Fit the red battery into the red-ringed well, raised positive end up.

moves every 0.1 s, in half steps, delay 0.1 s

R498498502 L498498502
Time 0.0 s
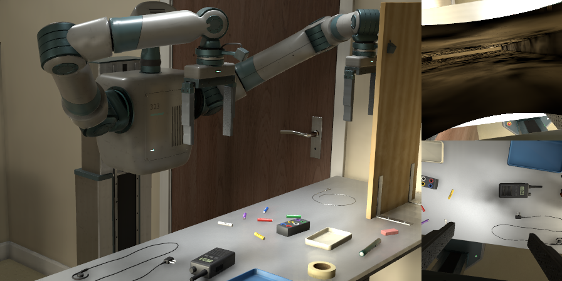C512 R500587654500600500434500425128e416534645 L608589744500600500434500425128e591535826

R509504517502496504500
R524512539505492510460
R544526567507484518460
R561538588511480523460e623488517
R570550600510478527460
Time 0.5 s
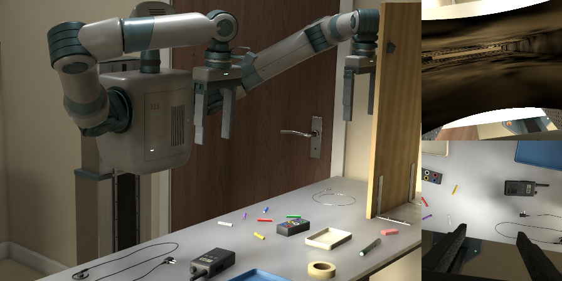C512 R504590660494600503438498422086e422534645 L607589744500600500434500425128e591535826

R572558602512478527460
R570566602512478527482
R566570600513478525500e648526533
R564576598511478525500e648534539
R565580596511478525500e646542543
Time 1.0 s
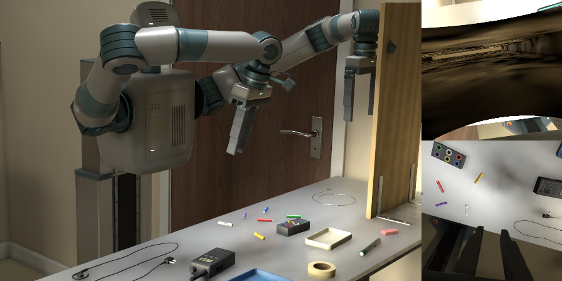C512 R518602679475596508451494413030e450534650 L608589744500600500434500425128e591535826

R563584594511478525500e646554547
R563588590513478525500e643564552
R559592586513478525500
R557594583513478525500
R553598579512478527500
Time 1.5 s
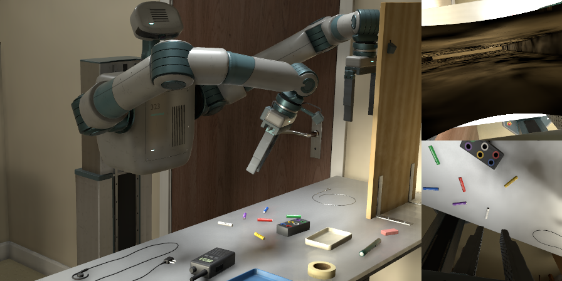C512 R529617695459591509464493407030e477544660 L608589744500600500434500425128e591535826

R552602575512476527500
R546606567514474529500e623614585
R541608558514472531500e615620595
R529598544514472531500e597616592
R518582529512476527500e575602581
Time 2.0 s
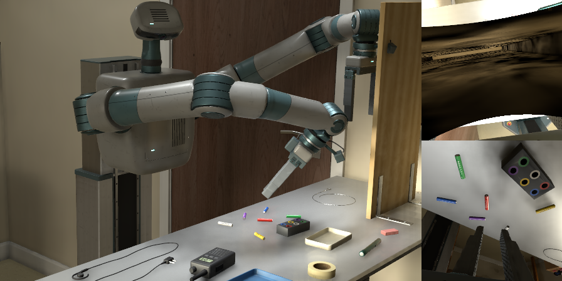C512 R540639710438578508482497402030e501563675 L608589744500600500434500425128e591535826

R507556514509482519500e551576557
hold
hold
hold
hold
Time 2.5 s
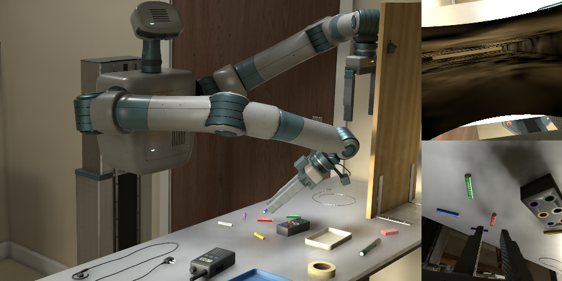C512 R542648713429571506492500400030e511577685 L608589744500600500434500425128e590535826

hold
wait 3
R494498500
hold
hold
hold
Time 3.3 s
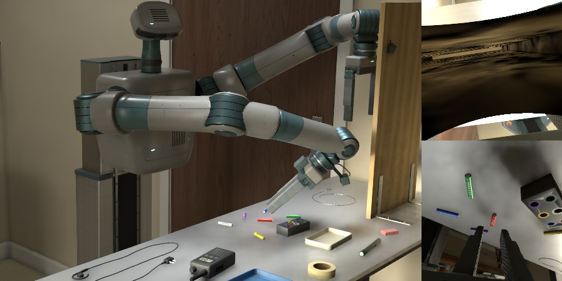C512 R542648713430571505492500400030e511577685 L608589744500600500434500425128e591535826

R496500500
R496514500
R498530500
R498538500
R498534500
R496524500
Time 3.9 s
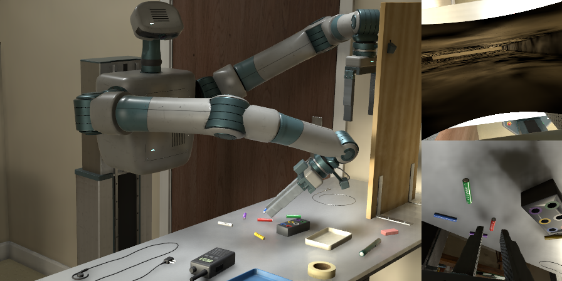C512 R542651713429571506492500400030e511579685 L608589744500600500434500425128e591535826

R496514500
hold
hold
hold
R498498500500500500470
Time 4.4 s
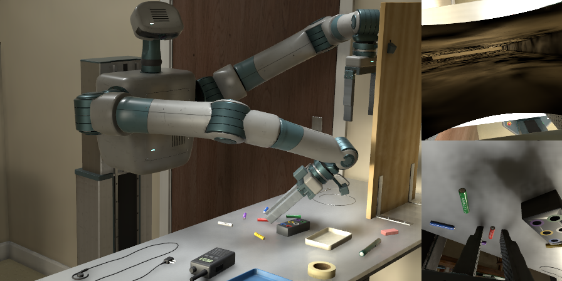C512 R542655713430571505492500400030e511581685 L608589744500600500434500425128e591535826

hold
hold
R496498500
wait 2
R496490500
R496480500500500498500
R496466498501498484500
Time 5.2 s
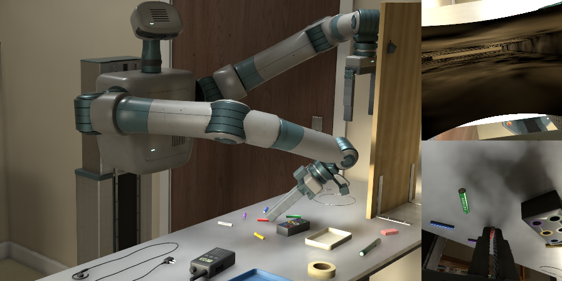C512 R542655713429571505492500400007e511581685 L608589744500600500434500425128e591535826

R496454496500496470500
R497448490500494458500e444414437
R499448484503494452500e432412430
R503452478503494448500
R506456474505494448500
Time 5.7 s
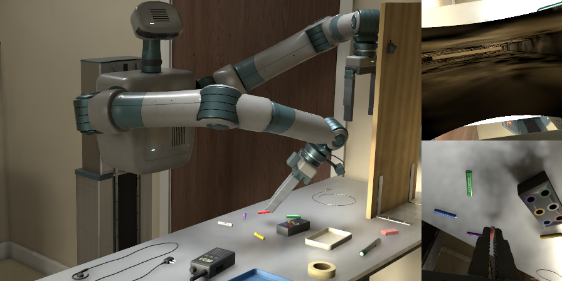C512 R542647711443582504495501400007e504569676 L608589744500600500434500425128e591535826

R508460470503494448500
R508462466503494448500
R510468463503494448500
R512472461503492448500
R513476457503492448500
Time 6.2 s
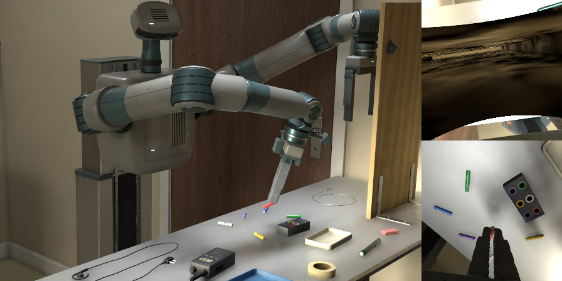C512 R544640705475597504500504400007e488557662 L608589744500600500434500425128e591535826

R515480457503492448500
R513484457503494450500e405500438
R515486457503494448500e405506442
R514488459503494448500
R514492459503492448500
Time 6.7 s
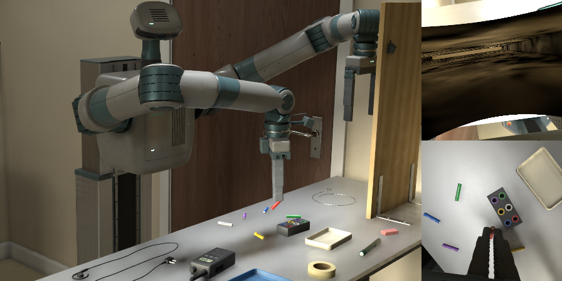C512 R547637698505600505506505400007e470556649 L608589744500600500434500425128e591535827

R512496463503492448500
R512500465503492448500
R512502469503494448500
R510506475503494448500
R507508480501494450500
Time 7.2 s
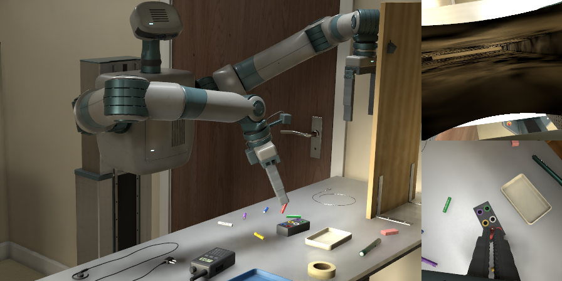C512 R550636689541591509513504401007e451562639 L608589744500600500434500425128e591535826

R505510486501494452500
R504508492502494460500
R502506496502496468500
hold
hold
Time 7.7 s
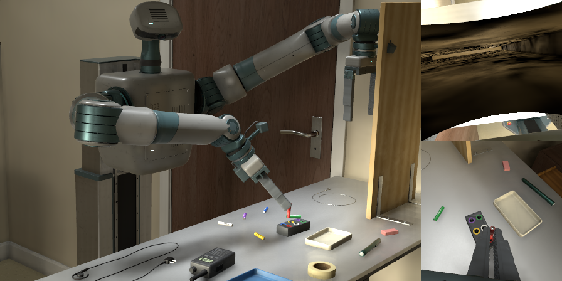C512 R552638686565575512517500402007e437575633 L608589744500600500434500425128e591535826

hold
hold
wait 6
R498510504
R498522504
R498528504
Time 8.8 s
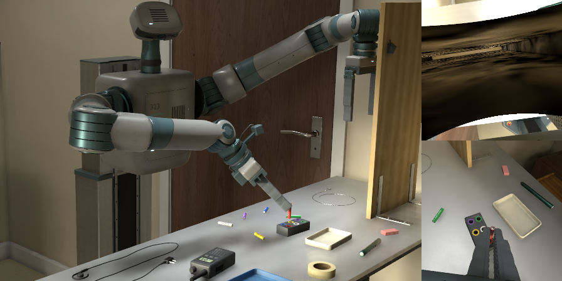C512 R552638686568572512518500402007e435577632 L608589744500600500434500425128e591535826

R498526502
R498522502
R498518500e500508498
hold
R498506502
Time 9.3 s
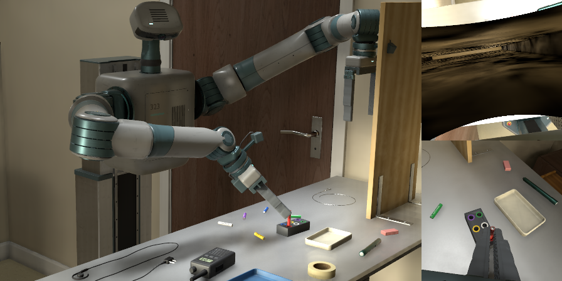C512 R552644686568572512518500402007e436581632 L608589744500600500434500425128e591535826

hold
hold
hold
R498510502
R498520502
R498526502
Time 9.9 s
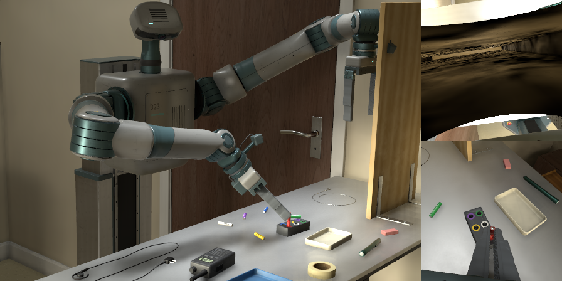C512 R552645687568572512518500402007e436581632 L608589744500600500434500425128e591535826

R498524500
hold
hold
hold
hold
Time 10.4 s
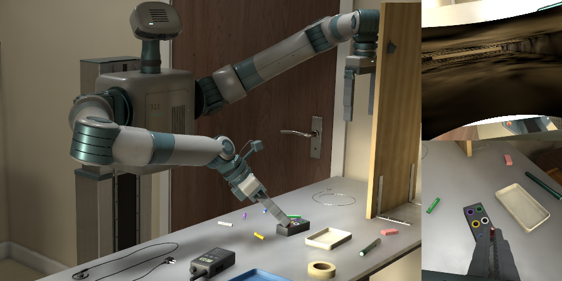C512 R552649686569572512518500402007e436584632 L608589744500600500434500425128e591535826

hold
R498500502500500500513
R498498502500500500519
hold
R498492502
R496476502
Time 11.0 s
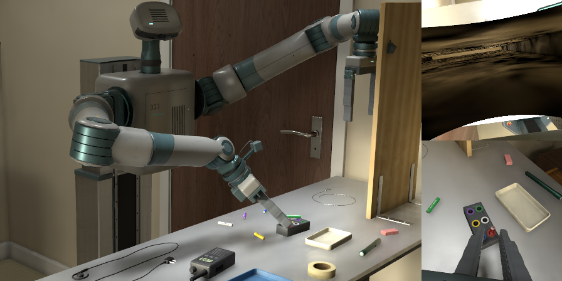C512 R552649686569572512518500402026e436584632 L608589744500600500434500425128e591535826

R492452502
R480420499
R466392496e460424502
R454380493
R450382493
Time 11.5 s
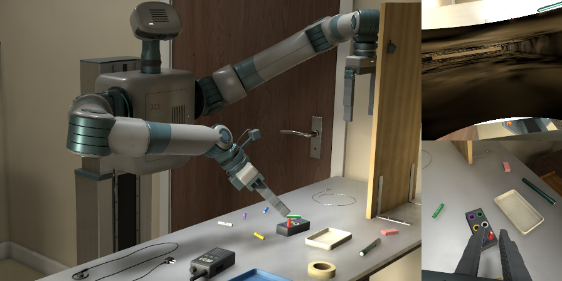C512 R550639686569572512518500402026e433578632 L608589744500600500434500425128e591535826

R462414496
R476450499500498500500
hold
hold
R498496502
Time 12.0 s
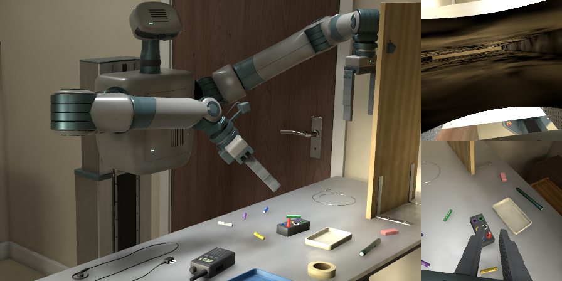C512 R543624685569572512518500402026e425568633 L608589744500600500434500425128e591535826

hold
hold
hold
hold
hold
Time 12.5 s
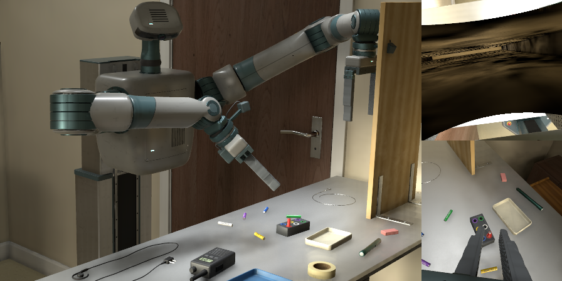C512 R543624685569572513518500402026e424568633 L608589744500600500434500425128e591535826

hold
hold
hold
hold
hold
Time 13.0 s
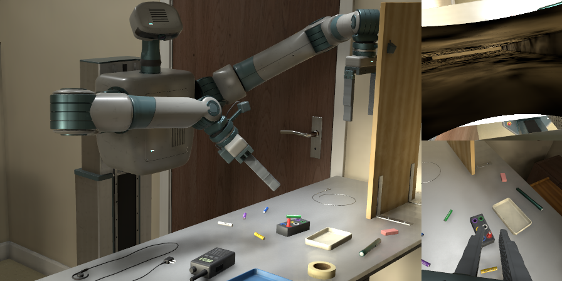C512 R543624685569572513518500402026e424568633 L608589744500600500434500425128e591535826

done
